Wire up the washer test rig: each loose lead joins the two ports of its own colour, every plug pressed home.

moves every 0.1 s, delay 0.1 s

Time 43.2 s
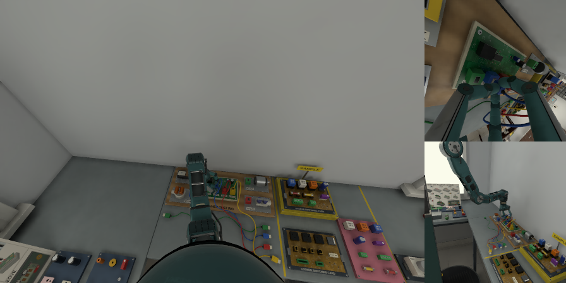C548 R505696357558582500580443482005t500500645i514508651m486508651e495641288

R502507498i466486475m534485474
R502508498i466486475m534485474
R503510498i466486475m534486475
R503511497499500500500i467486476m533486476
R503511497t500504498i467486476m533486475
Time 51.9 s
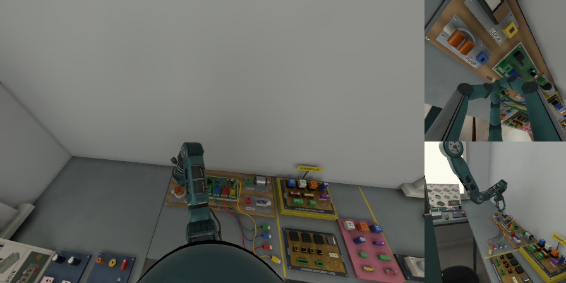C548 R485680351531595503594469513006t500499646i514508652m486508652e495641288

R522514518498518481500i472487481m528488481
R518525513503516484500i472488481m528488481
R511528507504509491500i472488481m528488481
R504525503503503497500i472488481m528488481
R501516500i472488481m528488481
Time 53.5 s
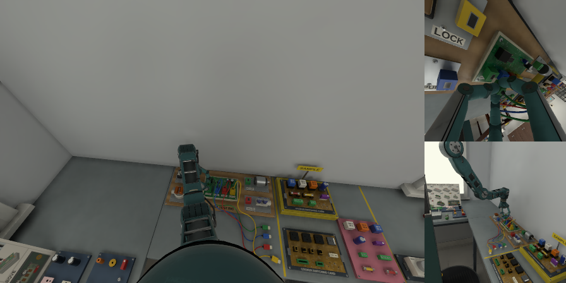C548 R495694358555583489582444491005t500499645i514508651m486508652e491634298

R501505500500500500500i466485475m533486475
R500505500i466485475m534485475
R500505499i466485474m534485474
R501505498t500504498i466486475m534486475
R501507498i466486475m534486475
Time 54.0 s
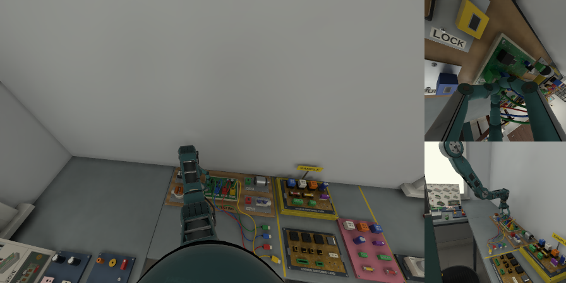C548 R495696358556582489582443491005t500500645i514508651m486508652e491634298

R502508498i466486475m534486475
R502508498i466486475m534486474
R502510497i466486475m534486474
R503511497i466486475m534486475
R504512496i466486475m534486475
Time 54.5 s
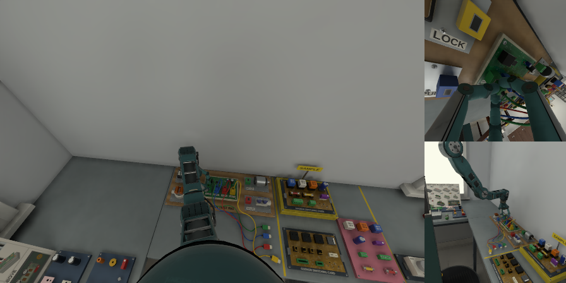C548 R495697358556582490582443491005t500500645i514508651m486508651e491634299

R504511496t500509493i470482477m530483477
hold
R503509496t500509494
hold
Rt500508495i471483479m529483479
R503506497t500504498i485491492m515491492
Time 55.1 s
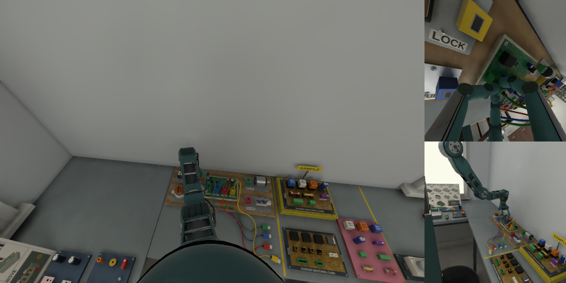C548 R495699358556582490582443491005t500500644i514508651m486508651e491634299

R502502499t500499500i499500500m501500500
R502500500i501500500m499500500
R503499499t500498500i501500500m499501500
R503495499t500498500i501501499m499501499
R503490499t500497500i502501499m498501499
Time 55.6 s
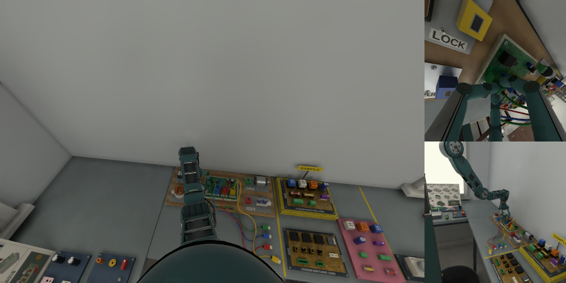C548 R495698357556582489582444492010t500498645i516509652m484509652e491634298

R503485499t500488504i504502500m496502500
R502481500t500483506i505503501m496502501
R501475499500496500500t500481506i502501501m498501501
R500467499500490499500t500491504i500500501
R501464497502485499500t500498501
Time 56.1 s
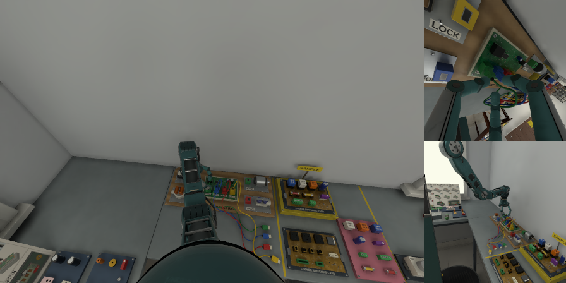C548 R496687357556583492583444495030t500477652i521512652m480511652e491635297

R503466495506481499500
R506472491511480499500
R508476488517481499500
R515482482517480497500
R524490475514477494500
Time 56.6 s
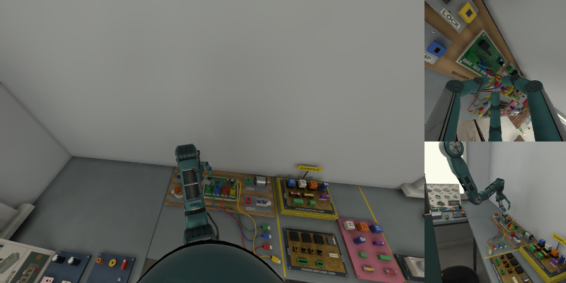C548 R499671354554579528580441512029t500478652i520511653m481511652e493642285

R530497472509476490500
R533500472505476486500
R533501474501478484500
R533501476498479484500
R532501478495480483500
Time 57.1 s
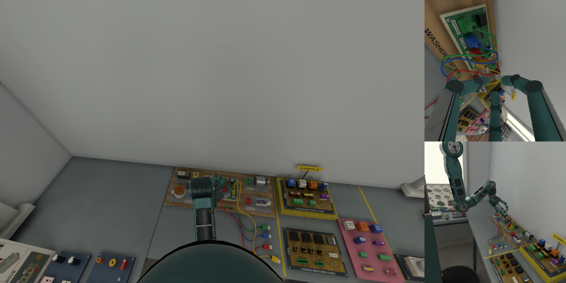C548 R515669341550564559555424535028t500478652i520511653m481511652e500651258

R532501478494481482500
R532500478492482482500
R531500478489482482500
R530500477487483482500
R530500476485484482500
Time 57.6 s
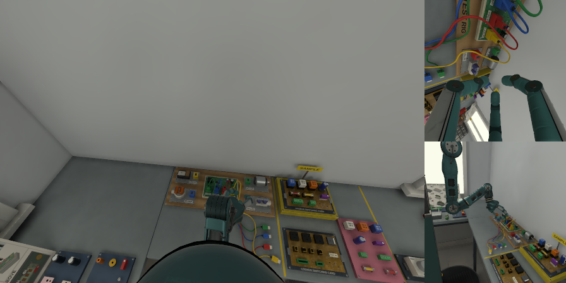C548 R532669329547558567513421560028t500478652i520511653m481511652e501652243

R529500474482486482500
R528500473480487483500
R526500472478488484500
R525500470477489485500
R522501469475490487500
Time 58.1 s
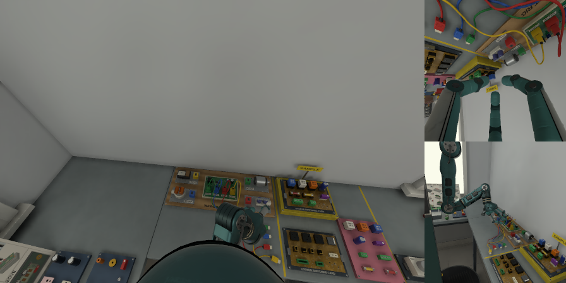C548 R547669313549566557474449582028t500478652i520511653m481511652e499651238

R519504470473491489500
R515510473472493491500
R512515477472494493500
R509519482471494495500
R506522486471494497500
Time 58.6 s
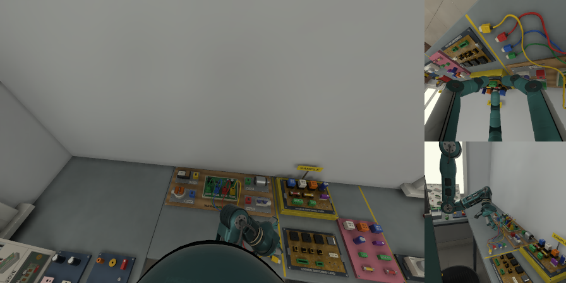C548 R556674297554579527456499590028t500478652i520511653m481511652e498651238

R504523489471494499500
R503524491471494500500
R503523493471494500500
R502523494471494500500
R501522496471493500500
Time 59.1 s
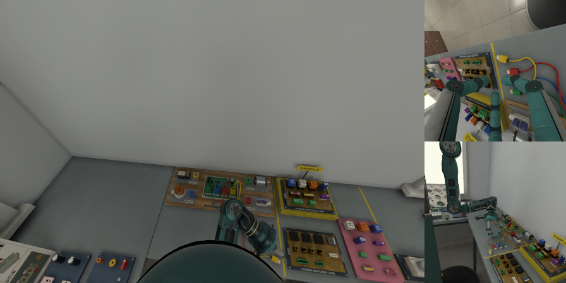C548 R558687291554583488446545571028t500478652i520511653m481511652e501652245

R500522496472491500500
R499523496477492500500
R499523495486494500500
R500517496493497501500
R500508497
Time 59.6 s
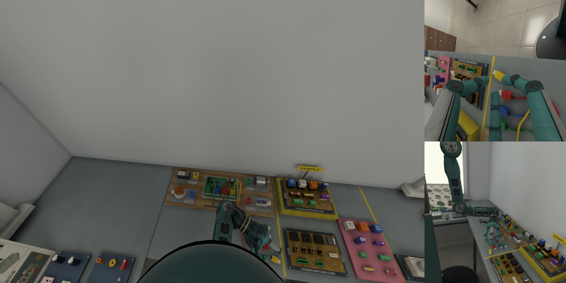C548 R558699288558573463439568540028t500478652i520511653m481511652e502651253

hold
hold
R501501500
R508505495500499500500
R516509490
R515512490
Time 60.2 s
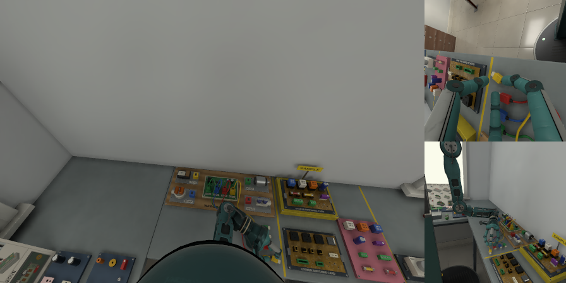C548 R560701287557573463438568540028t500478652i520511653m481511652e503651253

R510512495
R506507501
R504502505500500499500
R501503505497500494500
R499505504493500489500
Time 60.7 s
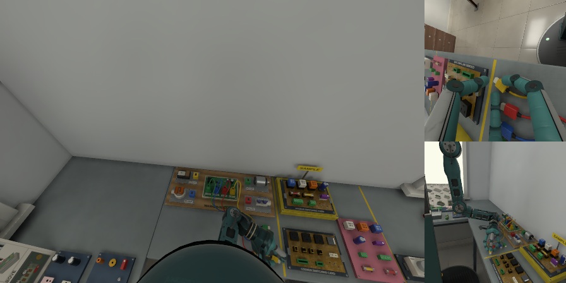C548 R565705285558573463439568539028t500478652i520511653m481511652e503651254

R498506502491500486500
R498506502492500487500
R498504501495499492500
R499502500
hold
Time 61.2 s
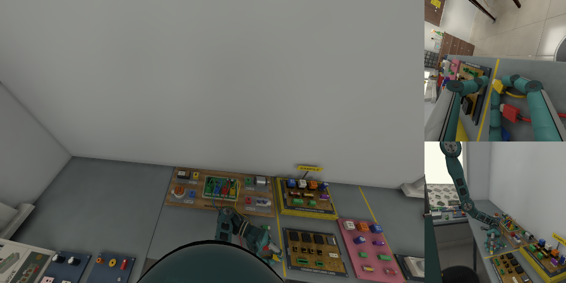C548 R565707286571554455454584530027t500478652i519511652m482510652e505649266

Rm498501501
hold
Rm498501501
hold
Ri500500501m499500501
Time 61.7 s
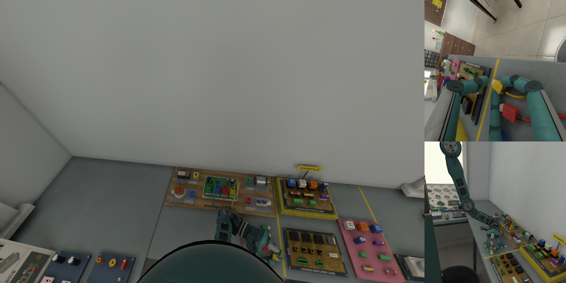C548 R565707286571554455454584529027t500478652i518511652m482511652e505649266

R500502500t500504500i497498500m504498500
R500503500
R501503499t500504500i496498500m504497500
R501503499t500504500i501501500m499500500
Rt500504500
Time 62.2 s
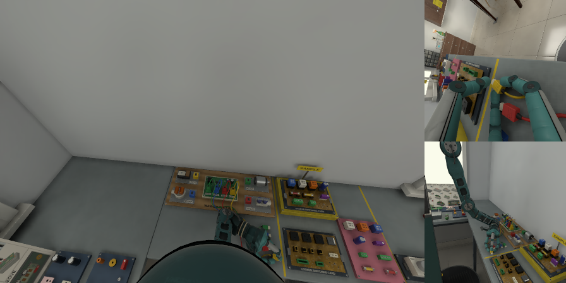C548 R565707286571554455455584529020t500482652i516509652m484509653e505649267

Rt500504500
R500503499t500504500
Rt500504500
Rt500503498i496498499m505497498
Rt500508495i488493494m513492493
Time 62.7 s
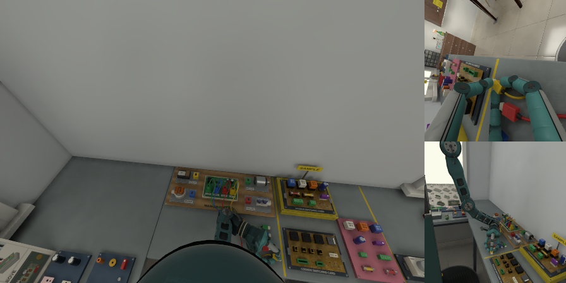C548 R565707286572554455455584529016t500488652i516509651m484509652e505649267

Rt500514491i479488488m522487487
Rt500515490i476486484m525486483
Rt500510494
Rt500505497
Ri477487485
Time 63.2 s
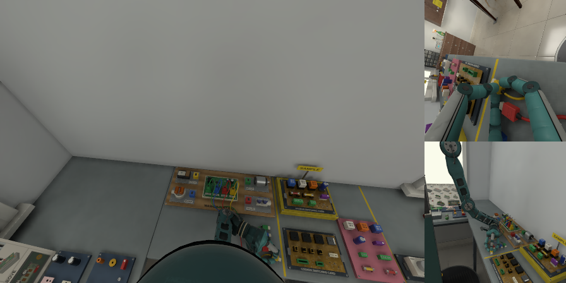C548 R565708286571554455454584529006t500499645i515508651m486508651e505649267

R501500502
R502496509m525486483
R502491519502501501500i476487484m525486483
R502485526509504501500t500504498i476487484m525487483
R501481531518506502500i476487484m525487483
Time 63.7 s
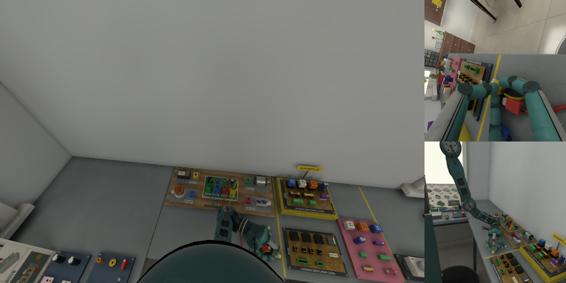C548 R565706290571555456454583530006t500499645i515508651m486508651e506648270

R498477533524506504500i476487484m525487483
R494476531526505505500i476487484m525487483
R489476526526502506500i476487484m525487483
R483478519525497507500i476487484m525487483
R475480509523494508500i475488484m525487483
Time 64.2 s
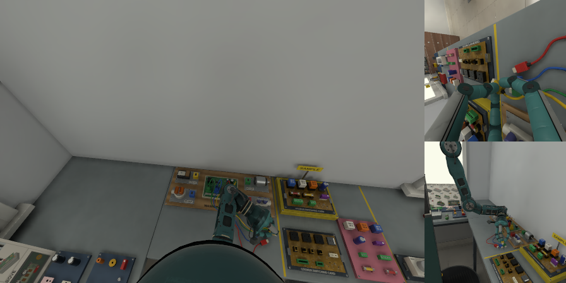C548 R563694307562575477452559565006t500499646i515508651m486508651e505649268

R468482503521491510500i475488484m525487483
R461484505518488513500i475488484m525487483
R457486513516485516500i475488484m526488483
R456490525512484519500i475488484m526488483
R458494535509485520500t500503498i475488484m526488483
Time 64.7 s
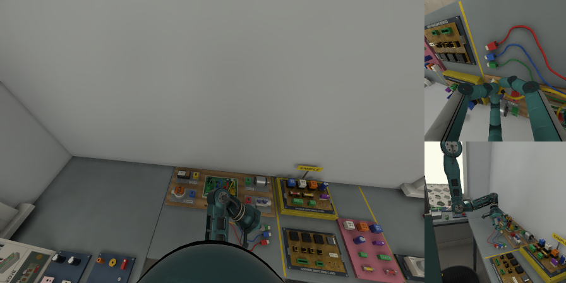C548 R544686313544588518431521569006t500499646i515508651m486508651e501652251

R460497541506486521500i475488484m526488483
R461499543503486521500i475488484m526488483
R461500543501485520500i475488483m526488482
R461500542499485520500i475488483m526488482
R460500541497485520500t500507496i476486485m525486484
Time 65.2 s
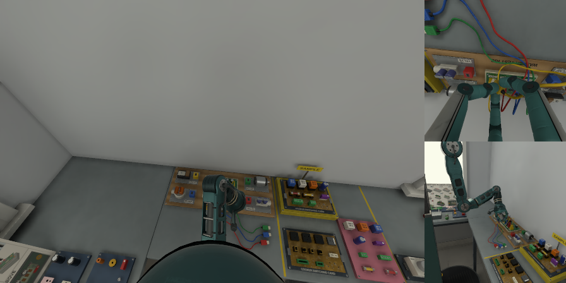C548 R521684335502594533414485548006t500499646i515508651m486508651e502650262

R460500542494485519500
R461501541491485518500
R464501537488487516500t500507496i476486484m525486483
R471501530486491513500
R477501526487493510500
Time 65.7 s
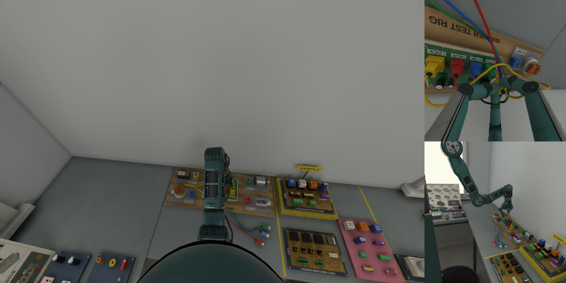C548 R499685356463592516413460529006t500499646i515508651m486508652e502641288

R477504528493492509500i475486484
R475508531499491509500
R479513530502492509500
R485516528504494507500m525485483
R493515521
